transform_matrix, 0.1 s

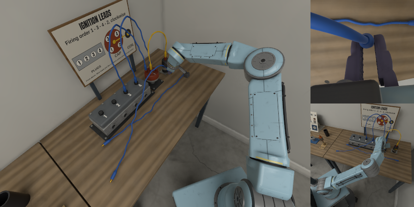R 736 16 162, 44 3 -90, 68 -66 31, 14. Base. Camera 123 258 711, 60 -13 -79, -29 -95 -6
matrix: 0.583 0.682 0.442 0.736 0.749 -0.662 0.033 0.016 0.315 0.312 -0.897 0.162; gripper: 0.014
base: 0.000 0.000 0.000

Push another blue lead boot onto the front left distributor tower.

matrix: 0.639 0.594 0.489 0.741 0.643 -0.761 0.083 0.032 0.421 0.261 -0.869 0.165; gripper: 0.000
